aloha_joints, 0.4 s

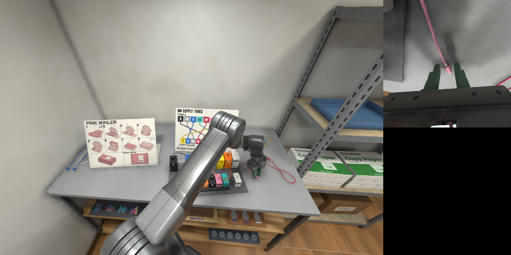R joints 78 77 49 -20 62 -60, 70 -675 18, -32 4 -95, -12 -99 0, 28. Torso joints 538. Base. Head -38 39. Camera -102 -57 791, 62 -48 -62, -61 -79 0
[1.362, 1.341, 0.857, -0.357, 1.079, -1.051, 0.25, 0.538, 0.000, 0.000, 0.000, -0.656, 0.672]

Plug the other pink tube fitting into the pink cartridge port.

[1.363, 1.349, 0.851, -0.356, 1.080, -1.045, 0.00, 0.538, 0.000, 0.000, 0.000, -0.656, 0.672]
